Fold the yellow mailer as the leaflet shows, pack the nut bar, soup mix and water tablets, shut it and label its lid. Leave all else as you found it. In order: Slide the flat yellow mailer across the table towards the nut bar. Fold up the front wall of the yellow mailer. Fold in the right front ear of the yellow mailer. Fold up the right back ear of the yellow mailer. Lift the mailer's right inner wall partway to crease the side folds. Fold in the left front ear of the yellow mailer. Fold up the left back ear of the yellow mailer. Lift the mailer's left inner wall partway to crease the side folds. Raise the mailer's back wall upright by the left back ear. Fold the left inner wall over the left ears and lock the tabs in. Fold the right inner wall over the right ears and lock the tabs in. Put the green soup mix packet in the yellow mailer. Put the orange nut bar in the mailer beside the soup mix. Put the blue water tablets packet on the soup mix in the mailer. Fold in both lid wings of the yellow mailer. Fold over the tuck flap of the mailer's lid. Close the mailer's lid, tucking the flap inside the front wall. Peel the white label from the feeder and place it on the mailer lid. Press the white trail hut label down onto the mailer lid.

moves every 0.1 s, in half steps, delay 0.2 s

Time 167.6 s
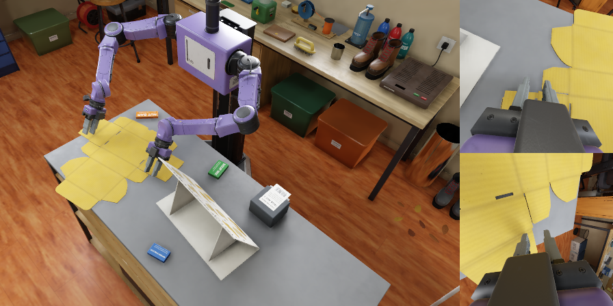C549 R352803541468582452454443432034e372736648 L430803484465578448417500555032e527734500

R607486558534500477517 L449492561536500475516
R607484560534500477500 L448492563536500477500
R607484560536500477517e499476490 L448492563536500477516
R605484557535500479500e500482484 L448492563536500477500
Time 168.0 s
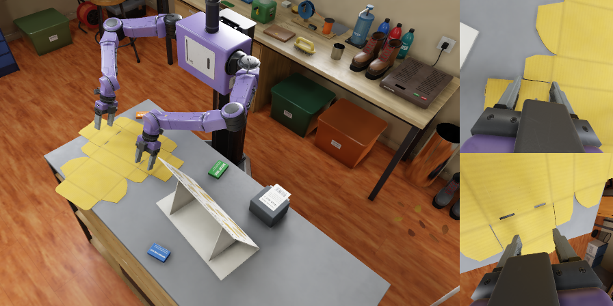C549 R371801551480593470448464423068e371730649 L420802495479592467417500555063e511732503

R606486552533498479509 L451490562536500477515
R604492537529500480500 L453494558536500477500
R602500521525500483500 L460502553533500479500e425516546
R598516496 L470522540524500485500
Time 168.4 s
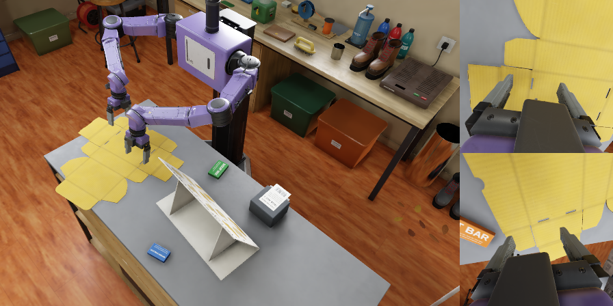C549 R388798560492599488445485418094e371727646 L412801506492599487417500555094e497732509

R589524474509500495500 L480540525
R563524471 L490540511
R535514481
L500510500
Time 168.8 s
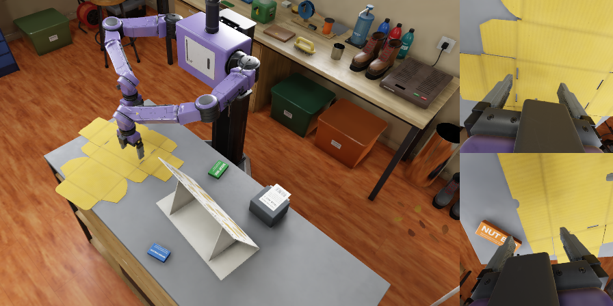C549 R404800560497600497444496417094e374726636 L407804512500600500417500555094e489736515

hold
hold
hold
hold
